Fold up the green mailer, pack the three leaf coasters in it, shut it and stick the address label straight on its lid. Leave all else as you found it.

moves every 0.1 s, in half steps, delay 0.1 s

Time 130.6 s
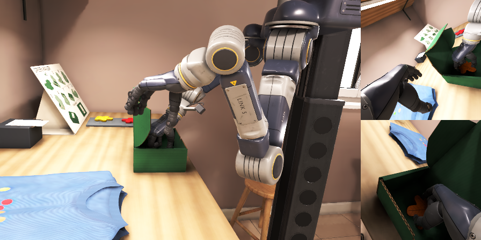C514 R487579447500600500419500442029t516521624i515584626m506545563r490543556l478542551e517538541 L485535393475595518578531446078t515500625i521407626m504407626r488406621l473407608e551557392

R502502503t499475500i500512500m500498507r500499504l501498503
Rt499473499i500508500m500498507r501497505l501498506
Rt499479497i500502499m500500507r500499506l500499503
Rt500495499m500500505
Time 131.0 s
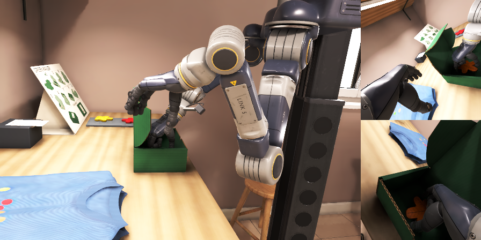C514 R487579448500600500419500442059t515495624i515596626m506543570r490540561l479540555e517538541 L485535393475595518578531446078t515500625i521407626m504407626r488406621l473407608e551557392

Rt500509502i500497501r500500504l500499503
Rt500519503i500491502m500500499r500501500l501500501
R504472502t500505501i500499500m500500501r500500502l501500502
R505430504i500501499l501500502
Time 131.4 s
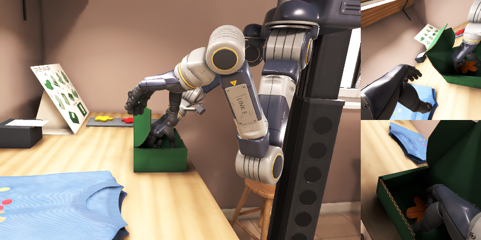C514 R487579448500600500419500442053t515500625i515593626m506543573r490540565l478539558e517538541 L485535393475595518578531446078t515500625i521407626m504407626r488406621l473407608e551557392

R509408516l500500502e474464504
R516414535l500500501
R519434560500502500500
R523456582502504499500
